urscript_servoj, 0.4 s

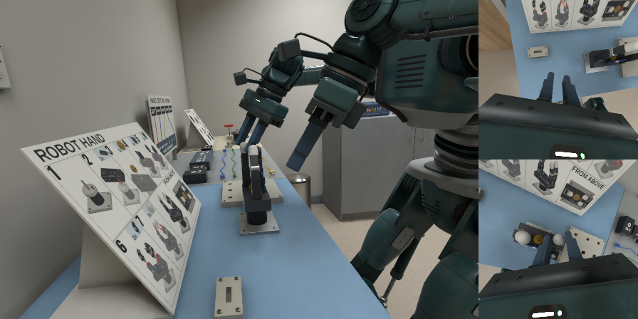R joints 89 11 -86 99 -120 97 49, 490 13 196, 49 -9 -87, 50 -79 37, 28. L joints 78 75 -71 132 -106 73 39, 425 247 206, 47 -17 -86, -34 -94 0, 18. Torso joints 386. Base. Camera 520 631 301, -2 -97 -22, -100 4 -8
servoj([1.5575, 0.1878, -1.5089, 1.7271, -2.0965, 1.6972, 0.8496]) # right
rq_move(191) # right
servoj([1.3618, 1.3043, -1.2476, 2.3116, -1.8524, 1.2778, 0.6847]) # left
rq_move(213) # left
set_torso([0.386])
set_base([0.000, 0.000, 0.0000])

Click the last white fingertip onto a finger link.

servoj([1.5913, 0.1594, -1.4759, 1.6957, -2.0614, 1.7217, 0.8355]) # right
set_base([0.000, 0.000, -0.0001])
